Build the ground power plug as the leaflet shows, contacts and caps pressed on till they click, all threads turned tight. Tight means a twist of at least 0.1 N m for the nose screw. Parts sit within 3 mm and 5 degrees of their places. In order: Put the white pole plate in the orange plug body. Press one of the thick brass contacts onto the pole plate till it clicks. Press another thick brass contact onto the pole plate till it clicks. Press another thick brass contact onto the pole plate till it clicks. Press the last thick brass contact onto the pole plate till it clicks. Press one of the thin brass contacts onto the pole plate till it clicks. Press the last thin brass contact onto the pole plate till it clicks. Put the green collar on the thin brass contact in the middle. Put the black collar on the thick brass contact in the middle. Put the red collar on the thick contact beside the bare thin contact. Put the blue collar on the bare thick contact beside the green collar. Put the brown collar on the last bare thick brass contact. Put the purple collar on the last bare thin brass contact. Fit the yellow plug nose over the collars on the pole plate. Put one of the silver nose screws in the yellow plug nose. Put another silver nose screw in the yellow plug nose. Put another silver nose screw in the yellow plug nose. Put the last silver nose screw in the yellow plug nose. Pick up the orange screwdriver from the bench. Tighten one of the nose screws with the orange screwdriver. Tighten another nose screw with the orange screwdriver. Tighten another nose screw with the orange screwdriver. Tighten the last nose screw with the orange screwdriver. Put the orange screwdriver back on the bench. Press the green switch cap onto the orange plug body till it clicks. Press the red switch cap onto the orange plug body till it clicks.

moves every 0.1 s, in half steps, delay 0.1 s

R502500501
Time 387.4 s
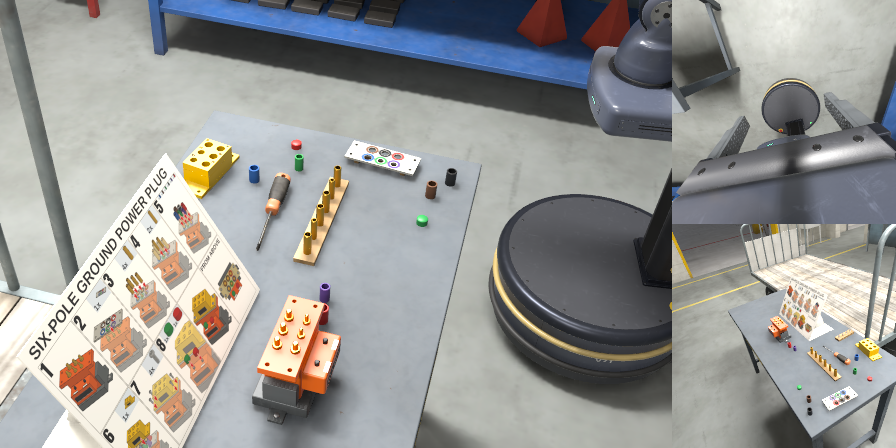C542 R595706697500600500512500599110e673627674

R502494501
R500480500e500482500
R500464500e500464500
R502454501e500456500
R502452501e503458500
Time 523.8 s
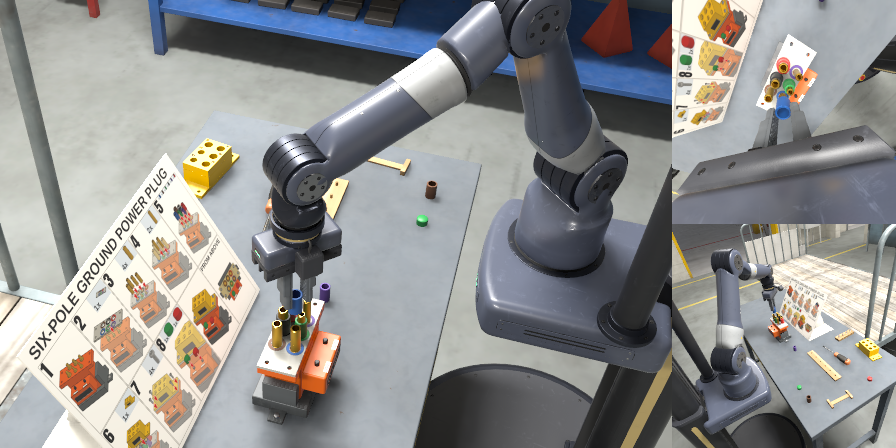C542 R497720441500600500587500549021e563624479

R501514498
hold
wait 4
R500498503
hold
hold
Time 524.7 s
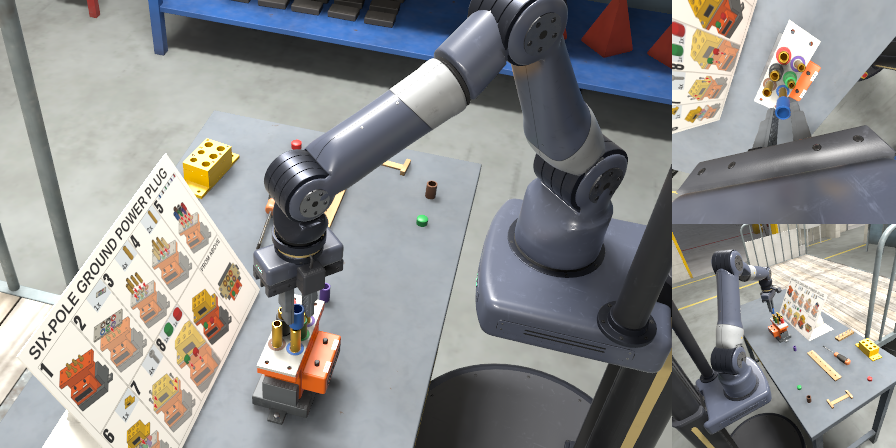C542 R497723439500600499587500549021e562626477

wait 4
R500508503
R500516503501500498500
R502518501
R502514501
R502508501
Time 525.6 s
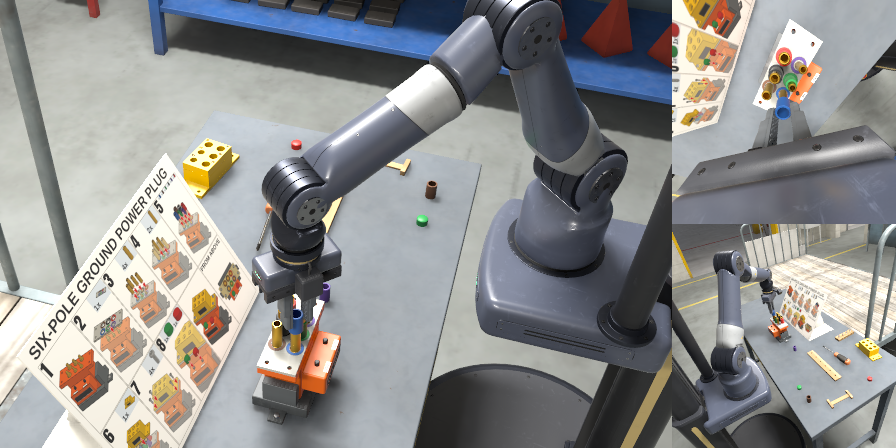C542 R497727439501600500587499549021e561627476

hold
hold
R503512502
R502528501
R500538503
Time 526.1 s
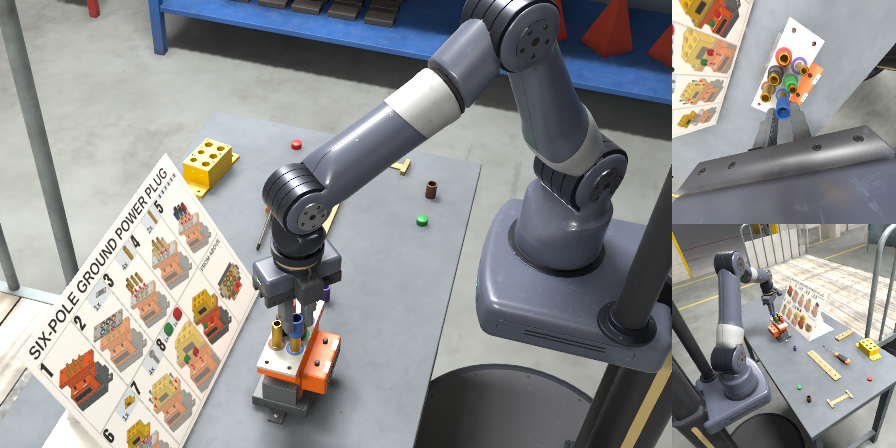C542 R497730439501600500587499549021e560627476

R500538503
R500528503
R500516503
R502508501
hold
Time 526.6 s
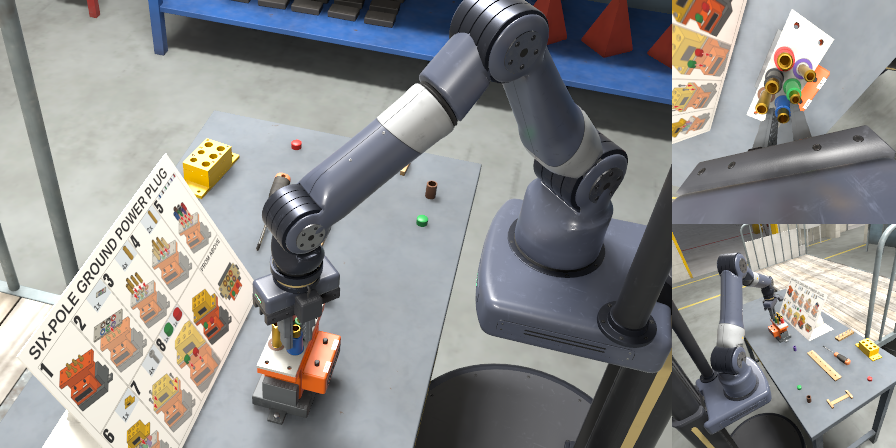C542 R497737439501600500587499549021e557630474

hold
R500502503500500500510
R500502503500500500507
R502500501
hold
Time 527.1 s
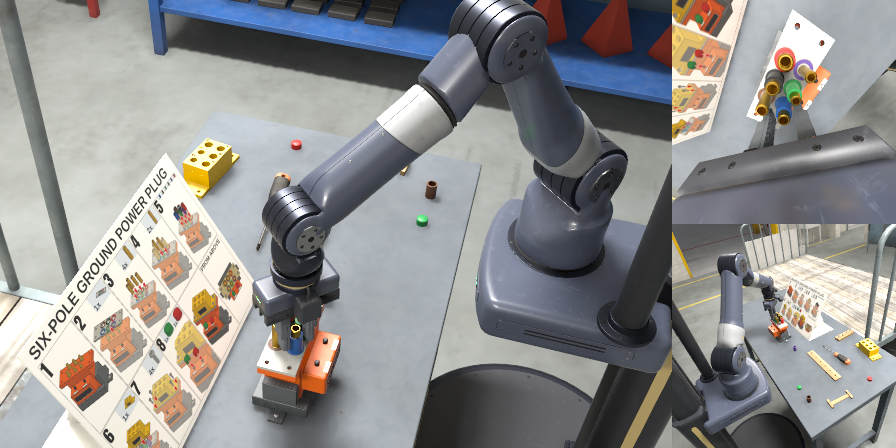C542 R497738439501600500587499549028e557630474

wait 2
R502484501
R502468504
R506452512499496502500
R513448522500492500511
R526456549500482500500
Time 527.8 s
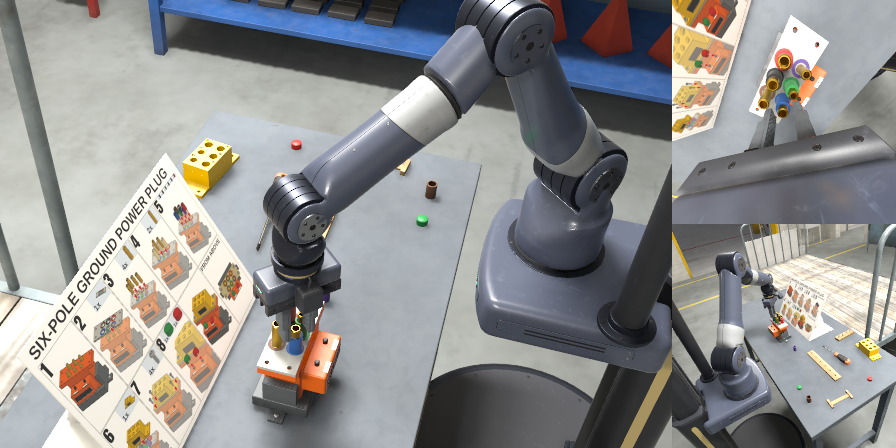C542 R497732440501600500587500550028e560628476

R535472574500474500500
R544484591500468500500
R550492597500464500500
R550504600500464500500
R549516602500464500500
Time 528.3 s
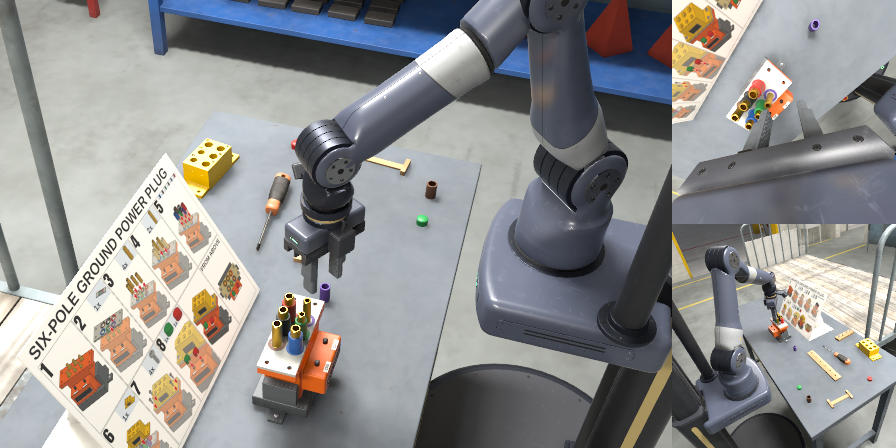C542 R507725459500600500571500570039e572618488

R547524600500464500500
R549528599500464500500
R549530599503464500500
R547530598503464500500
R547530598500464500500
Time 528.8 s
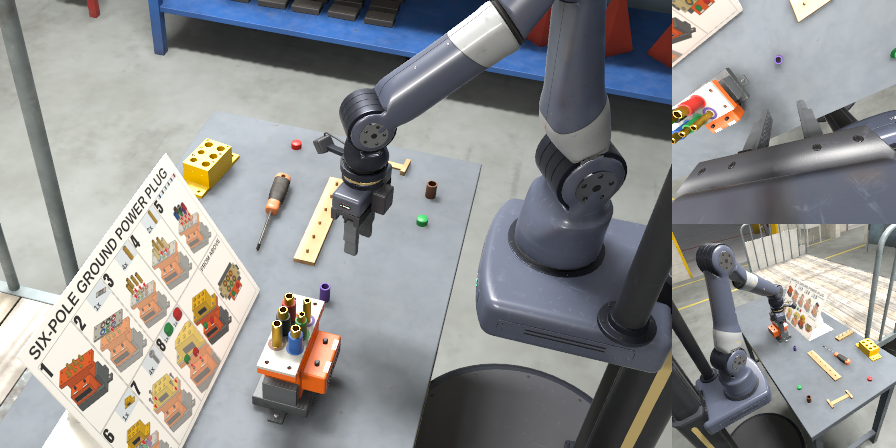C542 R521731486500600499544500590039e581614498

R549530599500464500500
R549528599502464501500
R546528599503464500500
R547530600503464500500
R547530600500464500500
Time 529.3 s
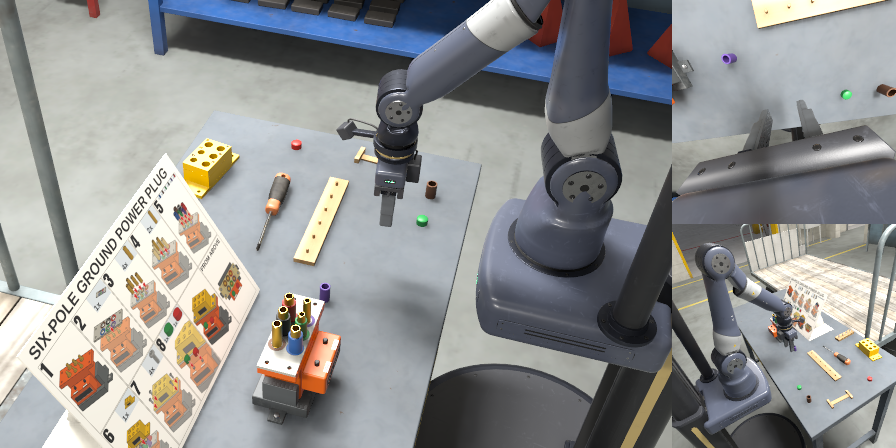C542 R534739512500600499511501599039e585613506

R547530600500464500500
R546530599503464500500
R547530598503464500500
R547530600503464500500
R544528598503466500500
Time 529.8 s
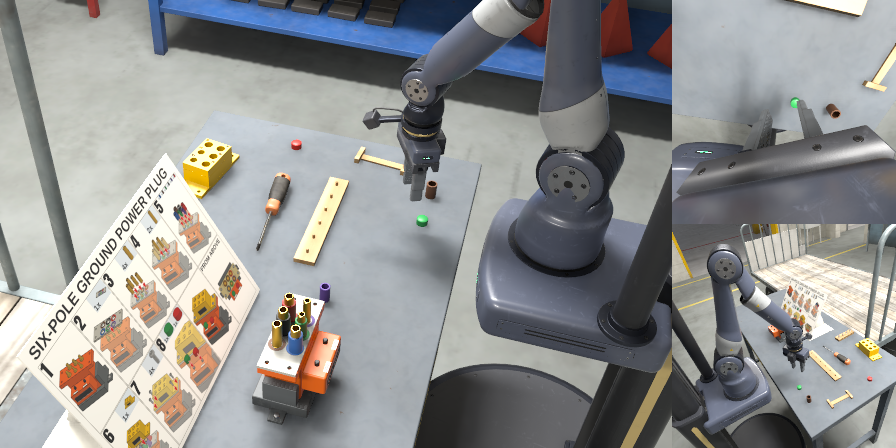C542 R548748538500600499478501597039e582615517

R540526590503468500500
R535526574501474498500
R525524556500480500500
R514524535
R505524514503496500500
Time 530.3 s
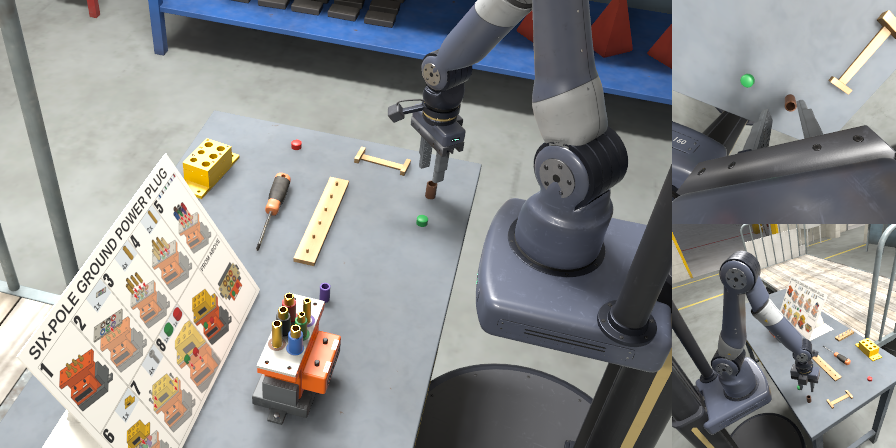C542 R558754558500600499454501589039e581619533

R500516503
hold
hold
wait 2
R500500500
hold
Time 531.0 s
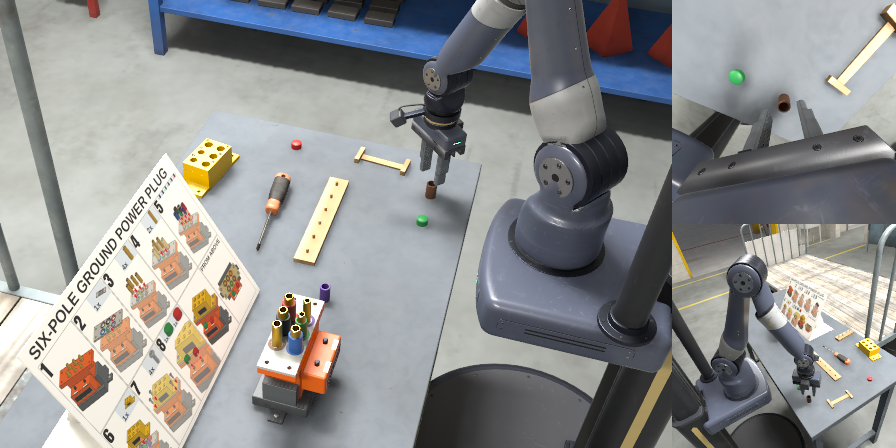C542 R559758561500600500451500587039e579621536

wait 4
R501518498
R501536498
R500538500
R500530500
R501516498
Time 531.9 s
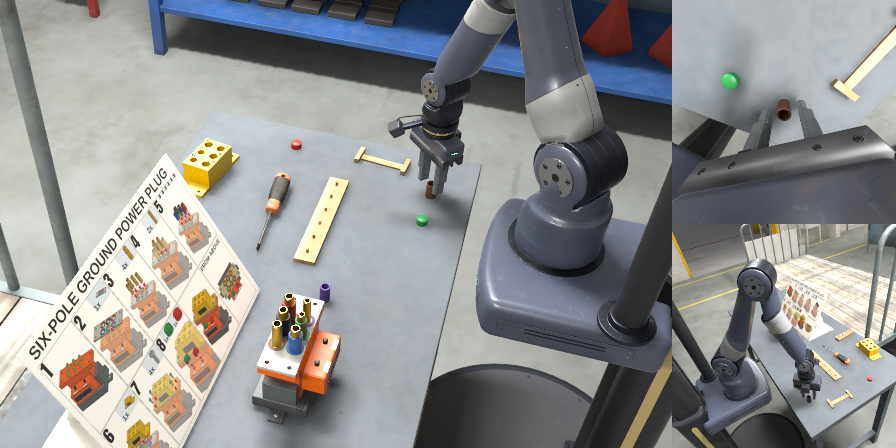C542 R559764561500600500451500587039e575625541

hold
hold
R500500500500500500478
hold
hold
hold
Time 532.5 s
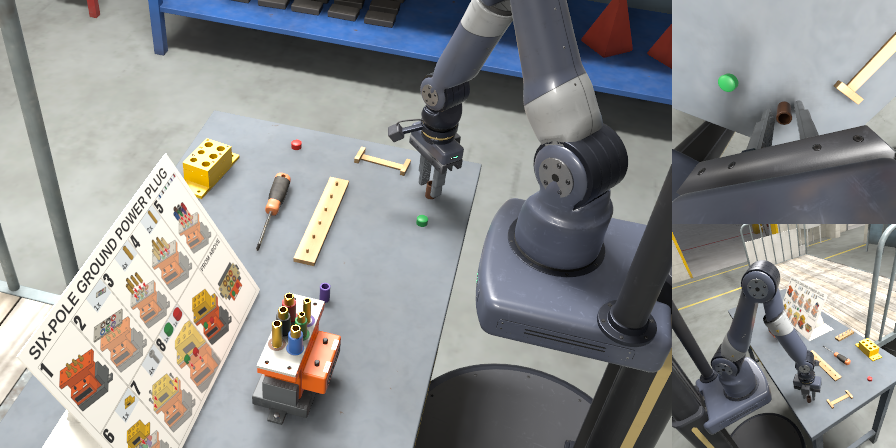C542 R559767561500600500451500587027e573626543

hold
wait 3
R500484500
R498470496
R490462480
R478460459
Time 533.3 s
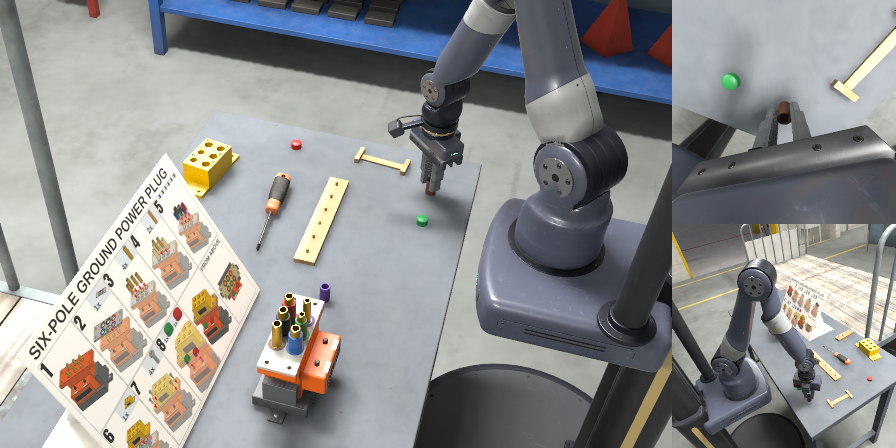C542 R559763561500600500451500587020e575624540

R465460434
R455464416
R450464410
R451464408
R451464408
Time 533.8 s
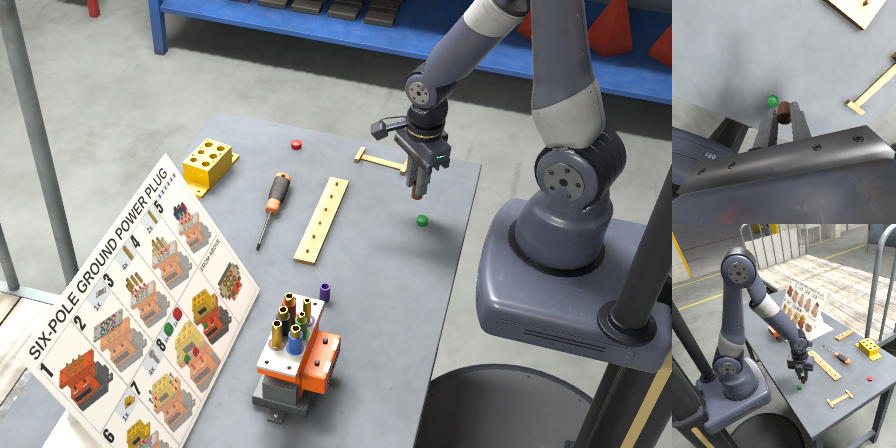C542 R550754546501600501451500587020e577617523

R451464408
R450464410497500500500
R450464410
R450464410
R450464410
